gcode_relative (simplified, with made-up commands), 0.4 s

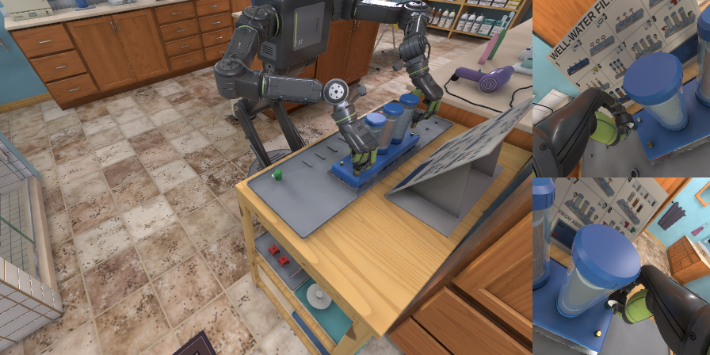R 596 -266 878, 7 3 -100, 100 -1 7, 14, tips 15 29 124, 24 59 126, 6 59 126, -10 43 56, -22 41 51. L 590 71 899, 3 -2 -100, -100 1 -3, 13, tips 15 -30 124, 23 -58 126, 6 -59 125, -10 -43 56, -22 -41 51. Base. Camera 863 -825 1379, -57 43 -70, 63 77 -3

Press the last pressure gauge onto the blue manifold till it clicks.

T1 G91 G1 X-0.7 Y-0.5 Z3.8 A0.0 B0.0 C0.0 S43.0
T1 M100 (thumb) -0.2 -14.4 0.2
T1 M100 (index) -0.7 20.2 -0.6
T1 M100 (middle) 0.2 20.2 -0.4
T1 M100 (ring) 0.5 -2.6 2.9
T1 M100 (little) -0.6 -0.3 3.6
T2 G91 G1 X10.9 Y-11.4 Z-6.8 A-0.5 B0.2 C0.9 S0.5
